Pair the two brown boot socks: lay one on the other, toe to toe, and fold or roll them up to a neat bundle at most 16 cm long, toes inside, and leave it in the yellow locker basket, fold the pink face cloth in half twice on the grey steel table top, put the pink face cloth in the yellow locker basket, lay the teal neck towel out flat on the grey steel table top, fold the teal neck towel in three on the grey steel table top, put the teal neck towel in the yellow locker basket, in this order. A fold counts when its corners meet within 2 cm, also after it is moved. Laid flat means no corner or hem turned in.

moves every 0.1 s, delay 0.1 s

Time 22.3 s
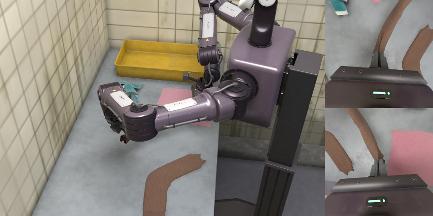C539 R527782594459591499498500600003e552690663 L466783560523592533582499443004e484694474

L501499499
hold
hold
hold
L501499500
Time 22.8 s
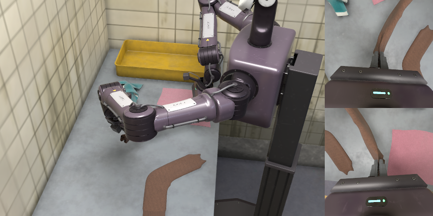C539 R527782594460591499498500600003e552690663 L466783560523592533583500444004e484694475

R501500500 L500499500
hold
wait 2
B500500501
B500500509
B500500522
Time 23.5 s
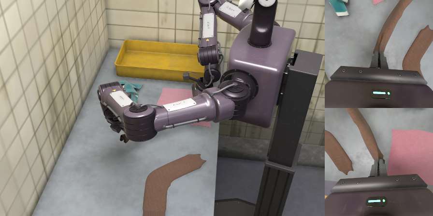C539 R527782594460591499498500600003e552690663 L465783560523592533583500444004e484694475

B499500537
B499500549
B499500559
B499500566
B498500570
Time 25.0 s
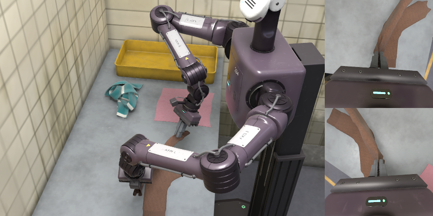C539 R514782554465591479449500586003e501690627 L478783493503592540600500492004e536694430

hold
hold
hold
R503504499 L502504500
R505510498 L504510499
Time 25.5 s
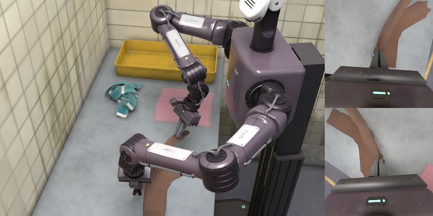C539 R514782555465591479449500586003e501690627 L477783494504592540600500492004e536694430

R508519496 L507518496
R511527494e500536495 L510526493
R514531492e503549500 L513530491501499501500
R516532491e508551499 L516531491
R518528490e511548499 L517528491
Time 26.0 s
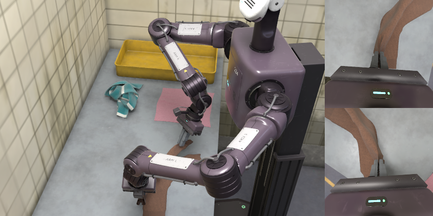C539 R518794552466592479449500586003e500705623 L481795491503591541600500492004e538698428

R518523491e513542501 L517524491
R516519492e513534501 L515519492
R514515493e512526500 L514514493
R511510494e509518500 L511510494
R509507496500500501533e506513500 L508507496500500500532
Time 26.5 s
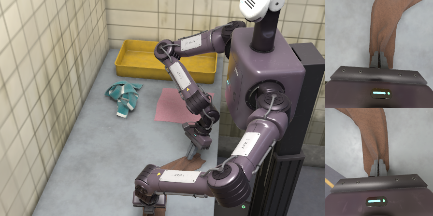C539 R526807547465592480449500586003e507727622 L490807486503591541600500493004e543703426

R505503498e502506500 L504503499
Re499500501
L501500501
hold
hold
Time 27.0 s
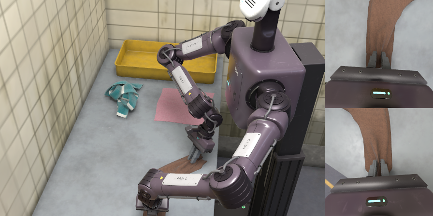C539 R528809545465591480449499586018e509731621 L491809484503591541600500492021e544704425

hold
hold
hold
hold
R502495501 L501494501
R501489501500499499500 L501489501
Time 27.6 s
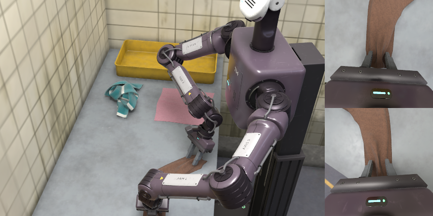C539 R528809545465591480449499586036e509731621 L492809484503591541600500493036e544704425

R500481500500498499500 L501482500499500500500
R498474499501496498500e492491490 L501476500498499500500
R496469496504490496500e480471484 L502473498496499500500
R492466495507485495500e475455486 L503473496495499500500
R489467494509479493500e478444493 L503475494493498500500
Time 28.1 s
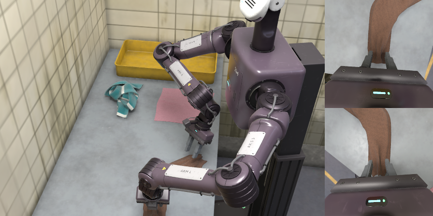C539 R527796544472594479439499579036e505727618 L492798483502593537600500494036e547699423

R488470492510475491504e483440495 L504478493492497500500
R487476490510472492500e488442491 L505480494493497500500
R486482490509471493511e493446487 L505480493494498500500
R486489490508470496500e497453484 L505479491495498500500
R485495490506469498512e500470483 L505479492496497500503
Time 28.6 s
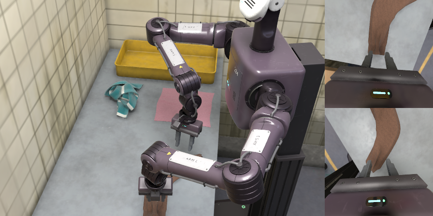C539 R519783539493599488408498539047e497695612 L494786479500597525600500499036e550694421

R484498490505469499500e500484486 L505479492497497500500
R484499490505469500507 L505479492497497500500
R485501490504468500500 L505478493497497500500
R485504490504468500503 L505478492497497499500
R484508490503468500500 L505478492498497499500
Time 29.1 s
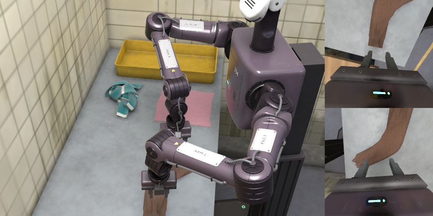C539 R510783533499600496402499479065e497685602 L496774474499598519600500505039e555690419

R484515490503469500500e501498479 L505479492499498500500
R485521491502471501500e502502478 L505480492499498500500e507490498
R487524491500473501500e501507481 L505482493499497500500e507488499
R491522493500479500500 L504485496e504492500
R494516496500485500500 L503490497500499500500e503494500
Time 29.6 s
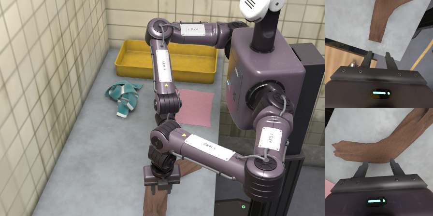C539 R501793527500600500427500431065e497686591 L498764469498598517600501510039e560686418

R496508499499492501500 L502495499
hold
R501500501500500500500
L501499501
hold
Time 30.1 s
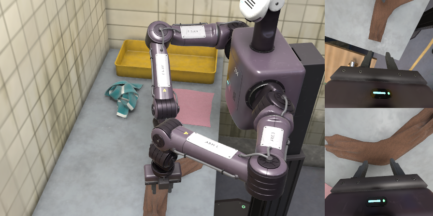C539 R500797526500600500435500424065e497687588 L498762468498598518599500510039e562685417

R501499501
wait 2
R502499502
hold
R501499501
hold
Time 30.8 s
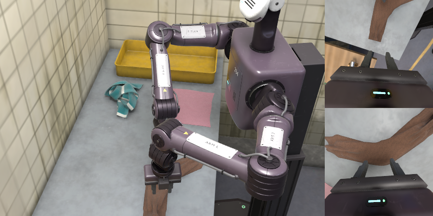C539 R500797526500600500435500424065e497687588 L498762468498598518599500510039e562685417

hold
R501502501
R501506501
R501513500
R501518499500499500500
R501521500
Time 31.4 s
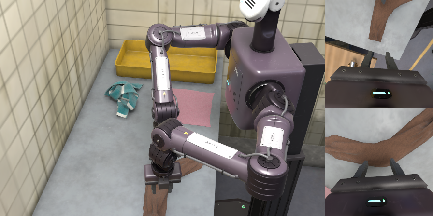C539 R500801525500600500435500424065e497690587 L498762468498598518599500510039e562685417

R501522500
R501518500499499500500
R501513501
R501507501
hold
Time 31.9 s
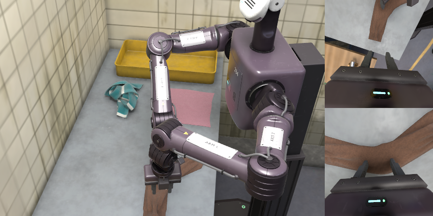C539 R500811525500600500436500423065e498697585 L498762468498598518599500510039e562685417

R501499501500500501500
hold
hold
R501500501
R501501501
hold
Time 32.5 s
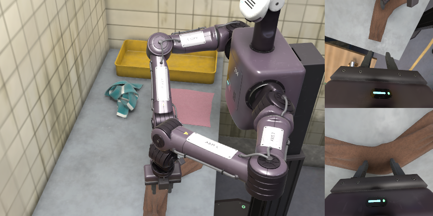C539 R500811525500600500436500423065e498697585 L498762468498598518599500510039e562685417

R501501501
R501502501
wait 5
R501502501
hold
R501502501500500500490
R501502501500500500490
R501502501500500500490
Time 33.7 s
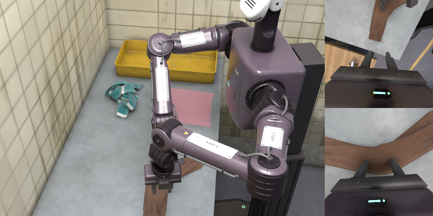C539 R500812525499600500436500423065e498697584 L498762468498598518599500510039e562685417

R501502501500500500490
R501502501500500500490
R501502501500500500490
R501502502500500499490
R501502502500500499490
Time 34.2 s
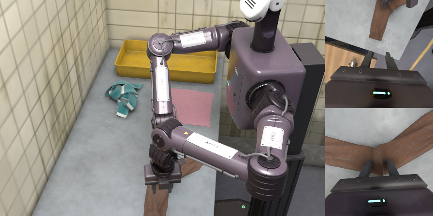C539 R500812525500600500436500423039e498697584 L498762468498598518599500510039e562685417

R501502502500500500490
R501502502500500500490
R501502502500500500490
R501502502500500500490
R501502502500500500491
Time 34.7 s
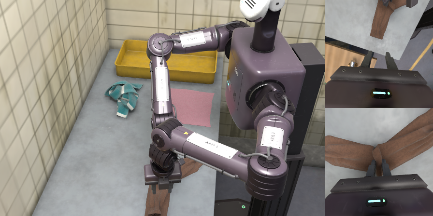C539 R500812525500600500436500423016e498697584 L498762468498598518599500510039e562685417

R501502501500500500492
hold
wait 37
R501498500
R501491498
R500481494
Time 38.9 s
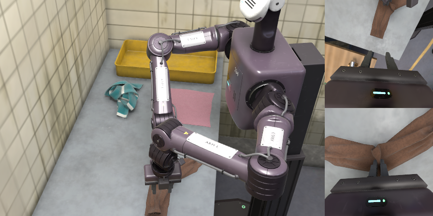C539 R500811525500600500437500423008e498697584 L498762468498598518599500510039e562685417

R499471491
R500463487
R500458483499501501500
R500457479498501502500
R499458476498500502500e506477488
